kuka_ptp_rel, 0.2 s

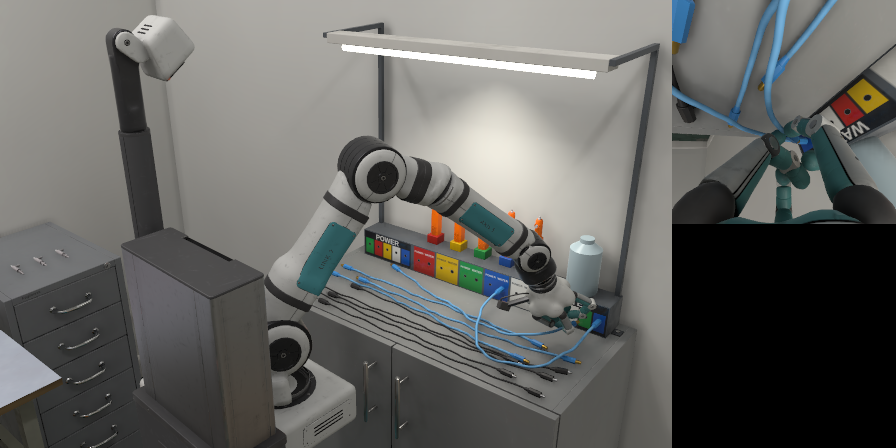R joints 25 27 102 11 22 -18, 667 -257 53, 48 -14 -87, 84 -24 49, 39, tips 0 28 100, 8 2 142, 16 22 108, -16 22 108, -8 2 142. Torso joints 528. Base. Camera -586 -856 875, 63 67 -39, 72 -70 -3

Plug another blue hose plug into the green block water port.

PTP_REL {A1 2.09, A2 1.47, A3 -2.11, A4 10.86, A5 3.58, A6 -19.29}
